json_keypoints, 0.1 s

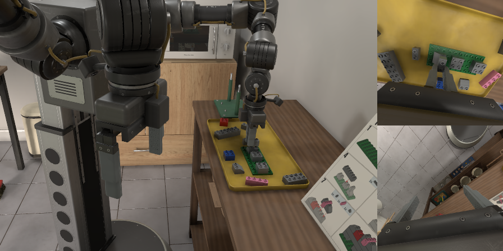R 428 -468 322, 0 0 -100, 0 100 0, 110. L 486 152 56, 0 0 -100, 47 -88 0, 15. Base. Camera 646 -823 603, -32 83 -46, 92 38 4
{"right": {"points": [428.5, -468.0, 442.0, 428.4, -533.0, 321.9, 428.5, -403.0, 322.0]}, "left": {"points": [485.7, 151.4, 176.3, 494.0, 136.5, 56.2, 477.8, 167.0, 56.3]}, "base": [0.0, 0.0, 0.000]}

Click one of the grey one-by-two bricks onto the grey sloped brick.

{"right": {"points": [428.6, -468.2, 441.8, 428.6, -533.2, 321.8, 428.7, -403.2, 321.8]}, "left": {"points": [485.9, 151.3, 174.1, 490.7, 142.8, 54.1, 481.4, 160.5, 54.1]}}
